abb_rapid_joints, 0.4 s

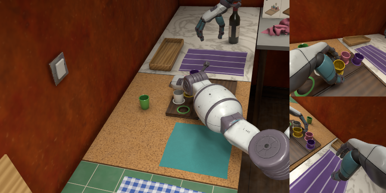R joints 65 89 -51 107 -103 45 -163, 643 -553 168, 0 1 -100, 99 11 0, 70, tips 21 12 153, 34 103 155, 9 103 154. L joints 79 18 -73 84 58 -39 52, 740 -239 51, -23 -59 -77, -93 38 -1, 70, tips 22 -12 153, 34 -102 155, 9 -103 155. Torso joints 471. Camera 625 1017 916, 21 -79 -58, -98 -18 -10
T_ROB_R: MoveAbsJ [65.5,88.9,-51.3,106.9,-103.4,44.6,-163.2], vmax, fine, tool0;
T_ROB_R: g_MoveTo 70.2;
T_ROB_R: Set_thumb [20.9,12.4,153.0];
T_ROB_R: Set_index [33.9,103.2,154.5];
T_ROB_R: Set_middle [9.3,102.9,154.2];
T_ROB_L: MoveAbsJ [79.3,17.7,-73.1,84.4,57.5,-38.9,52.3], vmax, fine, tool0;
T_ROB_L: g_MoveTo 69.9;
T_ROB_L: Set_thumb [21.5,-12.1,153.3];
T_ROB_L: Set_index [34.1,-102.3,155.1];
T_ROB_L: Set_middle [8.9,-102.6,154.7];
Set_torso [471.2];

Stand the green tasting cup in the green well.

T_ROB_R: g_MoveTo 70.4;
T_ROB_R: Set_thumb [21.0,11.8,153.0];
T_ROB_R: Set_index [33.8,103.4,154.5];
T_ROB_R: Set_middle [9.4,103.1,154.2];
T_ROB_L: MoveAbsJ [79.5,17.7,-73.0,84.7,57.6,-39.2,52.5], vmax, fine, tool0;
T_ROB_L: g_MoveTo 70.6;
T_ROB_L: Set_thumb [21.7,-11.9,153.3];
T_ROB_L: Set_index [34.1,-103.2,155.1];
T_ROB_L: Set_middle [8.8,-103.8,154.7];
